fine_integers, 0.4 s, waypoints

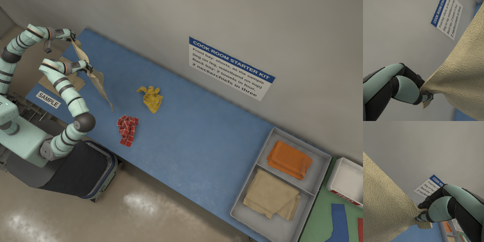R 458 -184 554, 18 -11 -98, 85 -48 21, 0, tips 9 34 105, 18 39 104, 4 44 106. L 569 11 552, 28 7 -96, -82 53 -20, 0, tips 12 -32 105, 18 -43 106, 4 -42 106. Base. Camera 115 -969 1707, 28 19 -94, 51 -86 -2
45762,-18391,55427,25459,14949,1484,0,923,3422,10531,1825,3903,10438,406,4407,10609,56947,1088,55192,-13929,24986,-1117,0,1204,-3151,10522,1849,-4259,10566,446,-4171,10562,0,0,0

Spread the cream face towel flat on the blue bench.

45762,-18391,55427,25505,14874,1489,0,1783,7326,8220,1448,1720,9145,411,2898,9756,56947,1088,55592,-13952,24942,-1131,99,1835,-6966,8344,1436,-1740,9062,405,-2936,9803,1,36,1
